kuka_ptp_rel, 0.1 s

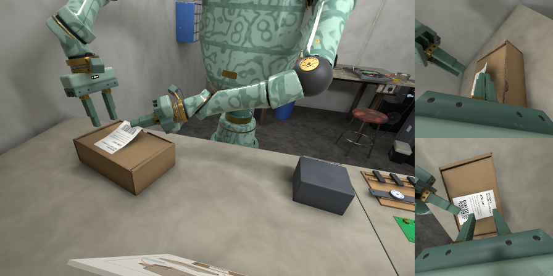R joints 91 23 -113 64 129 -70 -37, 562 -144 153, -1 22 -97, 100 2 -1, 39. L joints 55 12 -101 81 -30 -37 42, 486 -122 111, 65 -70 -29, -43 -2 -90, 0. Torso joints 413. Base. Camera 832 334 414, -73 -43 -53, -54 84 6

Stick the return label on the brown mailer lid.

R: PTP_REL {A1 -2.45, A2 -1.25, A3 0.43, A4 -2.37, A5 -1.18, A6 1.18, A7 -1.22}
L: PTP_REL {A1 -0.26, A2 -0.22, A3 0.09, A4 -0.51, A5 -0.50, A6 0.23, A7 0.22}
L: GRIP(0.0)
